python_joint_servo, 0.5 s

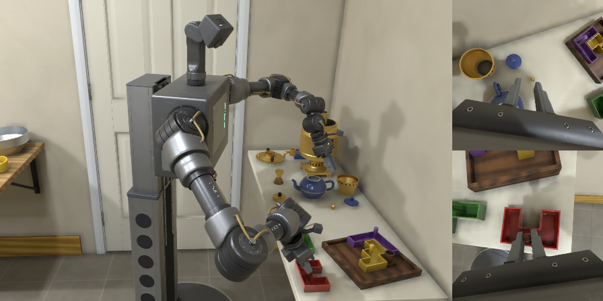R joints 49 45 -72 119 -61 -44 -73, 466 -196 49, 39 26 -88, 54 -84 0, 15. L joints 83 59 -93 113 -57 -23 -62, 560 330 171, 47 -16 -87, -33 -95 0, 28. Torso joints 715. Base. Camera 388 -1257 861, -17 91 -38, 98 19 3
right.servo_j([0.848, 0.783, -1.262, 2.075, -1.063, -0.773, -1.266])
right.gripper.move(0.015)
left.servo_j([1.449, 1.025, -1.624, 1.977, -0.991, -0.400, -1.078])
left.gripper.move(0.028)
torso.move(0.715)
base.move(0.000, 0.000, 0.000)

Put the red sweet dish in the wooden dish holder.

right.servo_j([0.935, 0.778, -1.262, 2.147, -1.201, -0.741, -1.101])
right.gripper.move(0.000)
left.servo_j([1.449, 1.027, -1.624, 1.978, -0.990, -0.400, -1.078])
